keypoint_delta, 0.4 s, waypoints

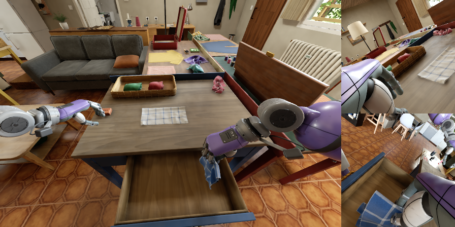R 145 383 162, 0 100 0, -100 0 -9, 0, tips 15 40 124, 21 52 125, 5 51 125, -13 47 122. L -308 358 327, 25 93 27, -32 34 -89, 26, tips 15 -26 124, 21 -67 126, 4 -68 125, -13 -68 122. Base. Head -5 45. Camera 1265, 0 71 71, 100 0 0

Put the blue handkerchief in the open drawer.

R569611504501500501501500501t503522491i499487494m500495497r500501500 L500500500498501496501498504t501501500m500499500r500500500 B500500500 E500501
